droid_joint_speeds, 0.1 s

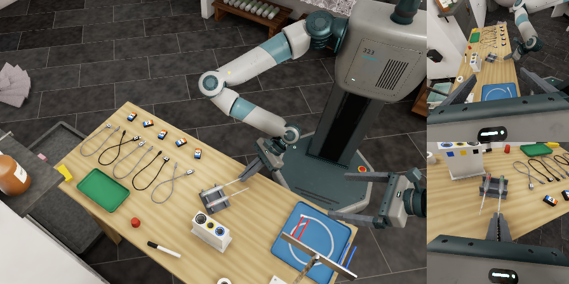R joints 63 49 -97 131 -159 109 123, 534 -333 29, 53 -47 -71, -66 -75 0, 3. L joints 66 22 -40 91 98 -87 143, 632 -15 311, -9 -79 -61, -99 13 -1, 128. Torso joints 667. Camera 1141 -159 1133, -53 -26 -81, -41 91 -2

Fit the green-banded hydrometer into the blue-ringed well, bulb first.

[0.12, -0.01, -0.16, 0.00, 0.05, -0.03, 0.10, 1.00, -0.02, 0.00, 0.00, 0.01, -0.01, 0.01, -0.01, 0.00, 0.012]
